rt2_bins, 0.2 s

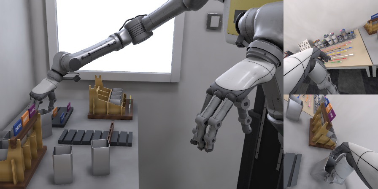R 594 -595 99, 6 -16 -99, 93 38 0, 52, tips 13 17 134, 26 85 135, 7 85 135, -11 44 66. L 445 199 322, 0 0 -100, -100 0 0, 104, tips 9 10 133, 25 -112 135, 6 -113 135, -11 -113 131. Base. Camera 852 540 560, -51 -80 -31, -85 53 4

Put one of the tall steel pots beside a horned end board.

0 128 127 138 128 128 128 164 128 128 128 128 128 128 128 128 128 128 129 126 128 128 128 128 128 128 0 128 128 128 128 128 128 128 128 128 128 128 128 128 128 128
